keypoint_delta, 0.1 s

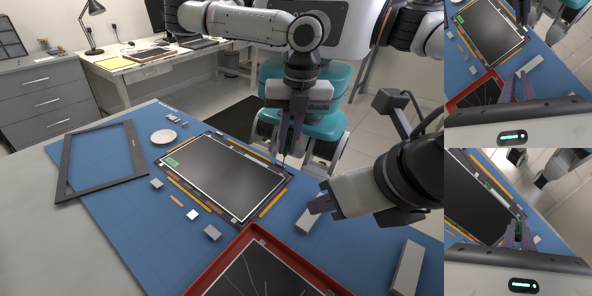R 151 339 436, 0 100 0, 99 0 -11, 13. L 167 324 250, -14 87 48, 96 0 28, 16. Base. Camera 443, -1 61 79, 100 2 0

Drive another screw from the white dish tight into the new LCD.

R499500500514500489486500511 L500500500 B500500500
